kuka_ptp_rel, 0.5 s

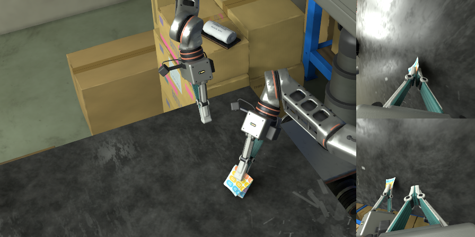R joints 85 13 -88 81 -110 82 -140, 570 54 121, -1 38 -93, 3 -93 -38, 0. L joints 63 39 -84 121 75 -127 59, 546 236 51, 54 28 -80, -71 -36 -60, 2. Torso joints 292. Camera 988 1147 1227, -21 -70 -69, -93 36 -8

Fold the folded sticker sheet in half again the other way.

R: GRIP(0.3)
L: PTP_REL {A1 -7.44, A2 -4.70, A3 -8.17, A4 -1.13, A5 -16.89, A6 -15.05, A7 13.38}
L: GRIP(30.2)
